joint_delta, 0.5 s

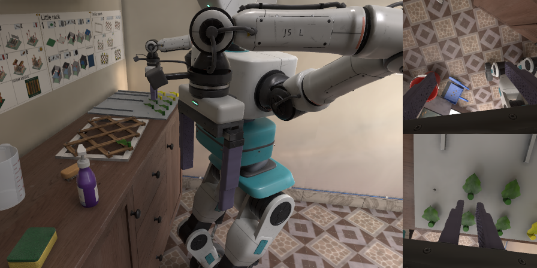R joints 74 138 -86 105 -80 80 5, 82 -642 76, 0 0 -100, -61 -79 0, 23. L joints -11 124 26 112 125 -88 33, 364 347 238, 0 0 -100, 0 -100 0, 128. Torso joints 337. Base. Camera 592 710 529, -47 -78 -42, -87 50 4

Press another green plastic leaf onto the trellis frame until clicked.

R506489456498484462503500 B500500500
